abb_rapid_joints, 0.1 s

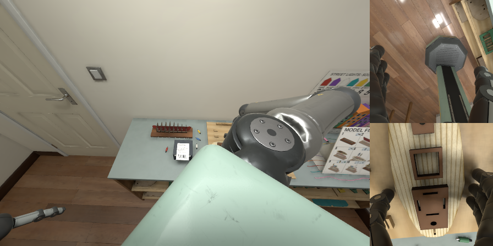R joints 93 116 -135 104 -50 -9 -50, 143 -588 30, -2 3 -100, -58 81 4, 113, tips 0 -67 145, 23 65 147, 0 63 147, -23 63 147. L joints 124 45 -122 126 -71 15 -103, 432 222 303, 0 0 -100, 0 -100 0, 126, tips 0 76 145, 23 -74 147, 0 -74 147, -23 -74 147. Torso joints 843. Base. Head -51 49. Camera 102 -63 767, 41 -51 -75, -78 -63 0
T_ROB_R: MoveAbsJ [92.7,115.8,-135.3,104.4,-49.7,-9.5,-50.4], vmax, fine, tool0;
T_ROB_R: g_MoveTo 112.8;
T_ROB_R: Set_thumb [0.0,-67.0,145.3];
T_ROB_R: Set_index [23.0,65.1,147.0];
T_ROB_R: Set_middle [0.0,63.5,146.8];
T_ROB_R: Set_ring [-23.0,62.7,146.7];
T_ROB_L: MoveAbsJ [124.2,45.4,-122.1,126.3,-71.0,15.0,-103.2], vmax, fine, tool0;
T_ROB_L: g_MoveTo 126.1;
T_ROB_L: Set_thumb [0.0,75.7,144.9];
T_ROB_L: Set_index [23.0,-74.0,146.5];
T_ROB_L: Set_middle [0.0,-74.0,146.5];
T_ROB_L: Set_ring [-23.0,-74.0,146.6];
Set_torso [842.9];
Set_base [0.0,0.0,0.0];
Set_head [-50.9,48.7];

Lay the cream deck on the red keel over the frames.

T_ROB_R: MoveAbsJ [93.0,115.8,-135.5,104.4,-49.9,-9.7,-50.3], vmax, fine, tool0;
T_ROB_R: g_MoveTo 106.4;
T_ROB_R: Set_thumb [0.0,-64.0,145.3];
T_ROB_R: Set_index [23.0,61.1,147.0];
T_ROB_R: Set_middle [0.0,60.3,146.8];
T_ROB_R: Set_ring [-23.0,57.8,146.7];
T_ROB_L: MoveAbsJ [124.2,45.4,-122.1,126.3,-71.0,15.1,-103.2], vmax, fine, tool0;
Set_base [0.1,0.0,0.0];
Set_head [-50.8,48.7];
